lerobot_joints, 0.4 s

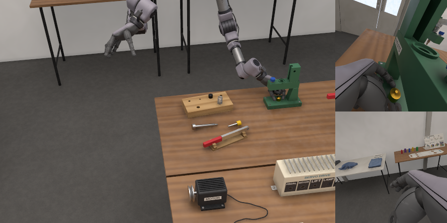R joints 60 0 81 136 103 -82, 722 -307 497, 69 -13 -71, -27 -96 -9, 96, tips 15 -12 123, 26 105 124, 5 106 125, -16 106 122, -40 102 103. L joints 6 14 59 -47 -39 155, 531 495 36, 78 5 -63, 19 -97 15, 19, tips 15 -23 125, 23 -70 126, 5 -44 66, -12 -42 58, -28 -39 53. Torso joints 570. Base. Camera 2187 -235 1330, -78 6 -62, 11 99 -4
{"right_j1.pos": 59.5, "right_j2.pos": 0.0, "right_j3.pos": 80.8, "right_j4.pos": 135.6, "right_j5.pos": 103.4, "right_j6.pos": -82.4, "right_grip.pos": 100, "right_thumb_x.pos": 15.0, "right_thumb_y.pos": -12.1, "right_thumb_z.pos": 123.1, "right_index_x.pos": 25.9, "right_index_y.pos": 105.4, "right_index_z.pos": 124.4, "right_middle_x.pos": 5.0, "right_middle_y.pos": 106.3, "right_middle_z.pos": 125.3, "right_ring_x.pos": -16.1, "right_ring_y.pos": 106.2, "right_ring_z.pos": 121.7, "right_little_x.pos": -39.7, "right_little_y.pos": 102.0, "right_little_z.pos": 103.2, "left_j1.pos": 5.8, "left_j2.pos": 13.6, "left_j3.pos": 59.4, "left_j4.pos": -46.7, "left_j5.pos": -39.2, "left_j6.pos": 155.4, "left_grip.pos": 20, "left_thumb_x.pos": 14.6, "left_thumb_y.pos": -22.7, "left_thumb_z.pos": 124.6, "left_index_x.pos": 22.5, "left_index_y.pos": -69.8, "left_index_z.pos": 125.8, "left_middle_x.pos": 5.0, "left_middle_y.pos": -43.8, "left_middle_z.pos": 65.8, "left_ring_x.pos": -11.6, "left_ring_y.pos": -41.8, "left_ring_z.pos": 58.1, "left_little_x.pos": -27.5, "left_little_y.pos": -39.3, "left_little_z.pos": 53.0, "t1.pos": 570.5, "forward.pos": 0.0, "left.pos": 0.0, "turn_left.pos": 0.0}

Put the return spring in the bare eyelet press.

{"right_j1.pos": 59.5, "right_j2.pos": 0.0, "right_j3.pos": 80.8, "right_j4.pos": 135.6, "right_j5.pos": 103.4, "right_j6.pos": -82.4, "right_grip.pos": 100, "right_thumb_x.pos": 15.0, "right_thumb_y.pos": -12.0, "right_thumb_z.pos": 123.1, "right_index_x.pos": 25.9, "right_index_y.pos": 105.4, "right_index_z.pos": 124.4, "right_middle_x.pos": 5.0, "right_middle_y.pos": 106.3, "right_middle_z.pos": 125.3, "right_ring_x.pos": -16.1, "right_ring_y.pos": 106.2, "right_ring_z.pos": 121.8, "right_little_x.pos": -39.7, "right_little_y.pos": 102.0, "right_little_z.pos": 103.2, "left_j1.pos": 1.6, "left_j2.pos": 14.1, "left_j3.pos": 65.5, "left_j4.pos": -44.6, "left_j5.pos": -41.1, "left_j6.pos": 153.8, "left_grip.pos": 21, "left_thumb_x.pos": 14.8, "left_thumb_y.pos": -22.5, "left_thumb_z.pos": 124.6, "left_index_x.pos": 22.0, "left_index_y.pos": -71.1, "left_index_z.pos": 125.8, "left_middle_x.pos": 5.0, "left_middle_y.pos": -43.9, "left_middle_z.pos": 73.0, "left_ring_x.pos": -11.5, "left_ring_y.pos": -40.2, "left_ring_z.pos": 65.5, "left_little_x.pos": -27.5, "left_little_y.pos": -38.3, "left_little_z.pos": 58.0, "t1.pos": 570.5, "forward.pos": 0.0, "left.pos": 0.0, "turn_left.pos": 0.0}
